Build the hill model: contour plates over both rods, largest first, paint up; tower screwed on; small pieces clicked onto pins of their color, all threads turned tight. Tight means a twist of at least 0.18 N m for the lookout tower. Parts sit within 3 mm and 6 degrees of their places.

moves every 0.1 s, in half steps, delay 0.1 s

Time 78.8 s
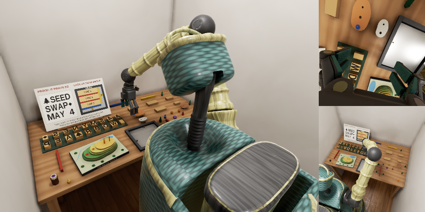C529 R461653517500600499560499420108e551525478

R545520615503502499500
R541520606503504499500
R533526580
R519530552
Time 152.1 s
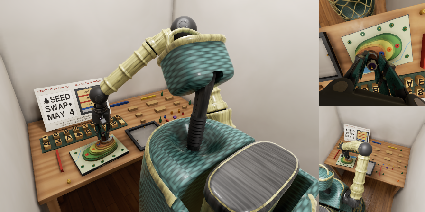C529 R433655448499600500401499488028e528525468

R501500498500554500500
R501500498501554498500e489478459
R501500498501542498500
R500500500500498500500
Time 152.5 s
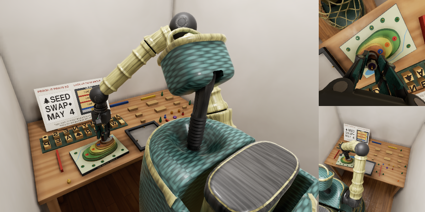C529 R433656448499600500404499526028e525521459

hold
hold
hold
hold
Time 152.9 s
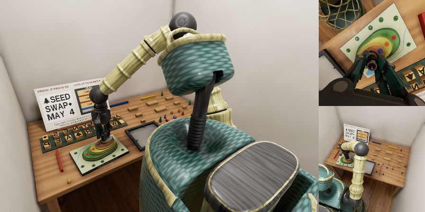C529 R433656448499600500403499522028e525521461

R500500500500508500500
R500500500500518500500
R500500500500526500500
R500500500500528500500
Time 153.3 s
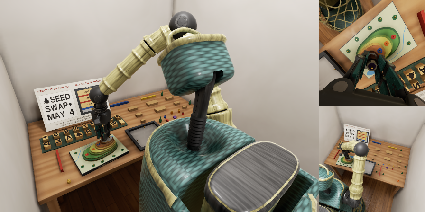C529 R433656448499600500404499530028e525520458

R500500500500528500500
R500500500500524500500e495492484
R500500500500516500500
hold
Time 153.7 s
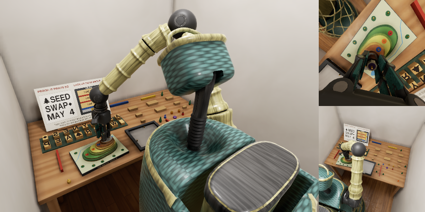C529 R433656448499600500411499545028e524518455

hold
R500500500500504500515
hold
hold
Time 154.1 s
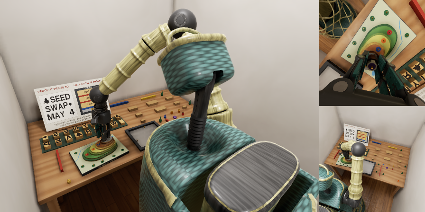C529 R433656448499600500411499546034e524518454

hold
R500496500
R500478500
R500458500
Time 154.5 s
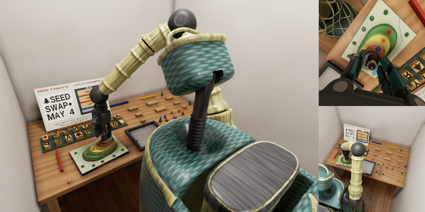C529 R433655448499600500412499547043e525518454

R500442500e531486497
R500440500501500498506e533486498
R498448499
R498460499
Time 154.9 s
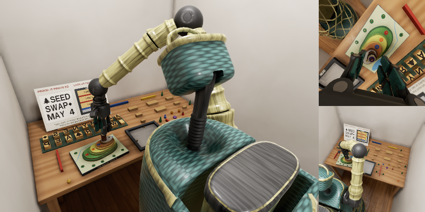C529 R433643448499600500412499547048e531514453

R500478500
R500494500
hold
hold
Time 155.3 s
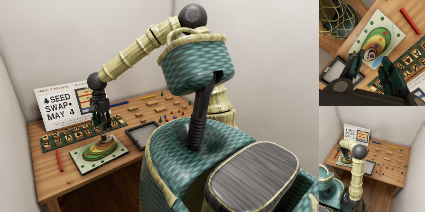C529 R433639448500600500412500547049e533514452

hold
hold
hold
hold
R501498503500498500500
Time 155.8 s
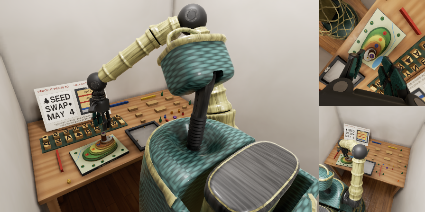C529 R433639448500600500412500547049e533514452

R502498505500496500500
R504496509500494500500
R506496515500490500500e509500505
R507494520502488501500e511498504
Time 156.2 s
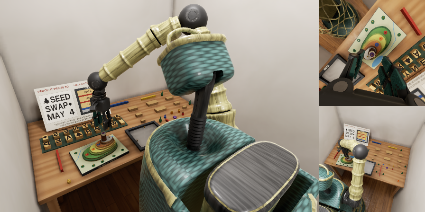C529 R434638450500600500410500543049e534514454

R508492523502486501500e515498506
R510490526502482501500e517498510
R512490532502480501500e519500511
R514488536502478501500e522500510
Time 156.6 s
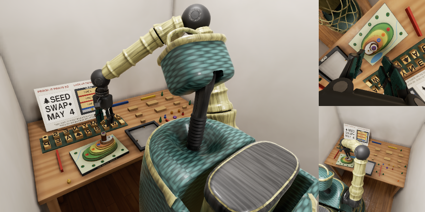C529 R436636456499600501405499531049e538514456

R517488539502474501500e525500512
R519488543503472499500e527500513
R521488544503472499500e527500513
R524486548503470499500e532500513
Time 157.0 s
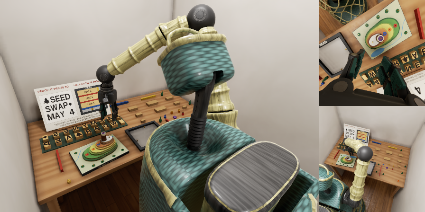C529 R439634464499600502401498514049e542514458

R527486550503466499500e535500515
R529488551503464502500e537500516
R531488554504464500500e538500514
R533488555503462499500e540502515
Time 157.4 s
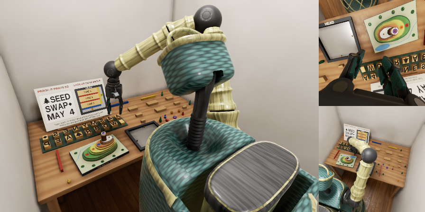C529 R446631477497600504401498484049e552514463

R535488556503460499500e540504515
R541490558504460498500e541504516
R544492557504460498500e543506517
R544492557504458498500e543508517
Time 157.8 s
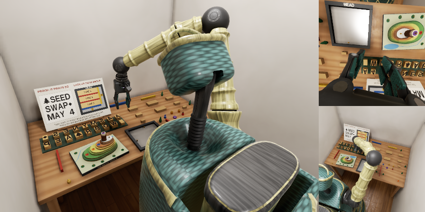C529 R455629489497600505411499455049e562515467

R544494557504456498500e544508516
R546494556502456497500e544508516
R549496555502456497500e544508516
R550498554502456497500e545510514
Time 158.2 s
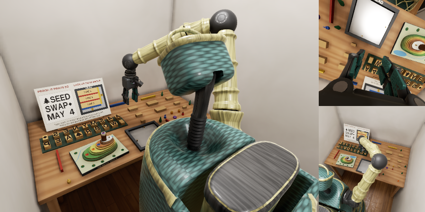C529 R465628502497600505430502428049e572518471

R551500552502456497500e545512514
R552502550502456497500e545512514
R553504548502456497500e545512514
R552506546502456497500e543514513
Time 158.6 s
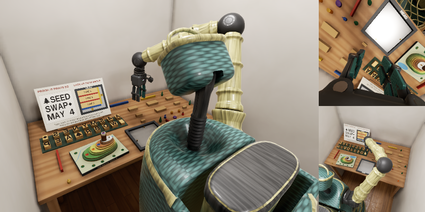C529 R477628513497600505458503409049e582521474

R553506544501458498500e544514511
R553508541499458497500e542514510
R552508538500460496500e538514510
R549510535502460497500e538516510
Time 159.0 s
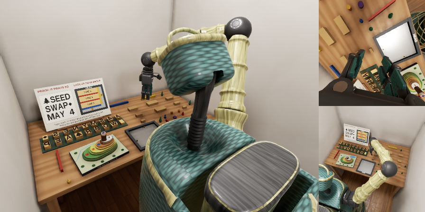C529 R488630522498600504489504401049e592524477

R548512534501462498500e536516509
R547512531499464497500e534516510
R546512528499464497500e532516509
R544514525499466497500e530516508
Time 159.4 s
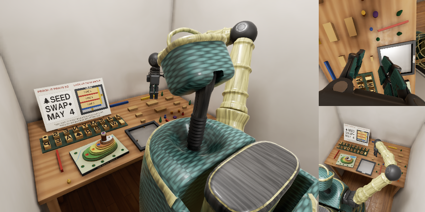C529 R499632529498600503517503402049e600528479

R540514523499470497500e528516507
R537512521499472497500e527514506
R534512517498472499500e525512505
R531512515498474499500e522512506
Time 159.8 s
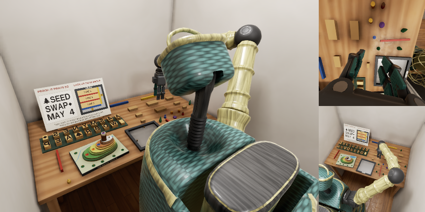C529 R507635534499600501539502408049e606532481

R529510514499478497500e520512505
R525510512499480497500e517510503
R522508510500482500500e515508502
R517506507500486500500e512506502
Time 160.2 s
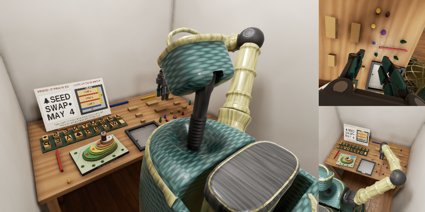C529 R513638537499600501553501415049e610534482

R514506503498490499500e510506503
R511506504498492499500e508506502
R507504504500494500500
hold
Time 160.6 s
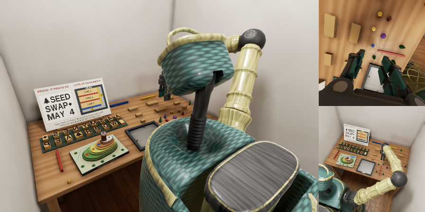C529 R516639538500600500558500419049e612535482

R501500498
hold
hold
R498504499
R498528499
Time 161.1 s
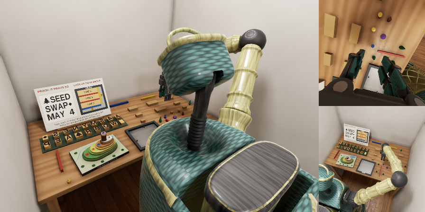C529 R516639538500600500559500419049e612535482

R499558497
R498582499
R500592500e479524534
R499578497e483524530
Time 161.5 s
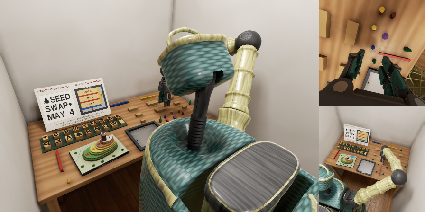C529 R516656538500600500559500419049e608539488

R499558497
R501534498
R501518498
R499508497
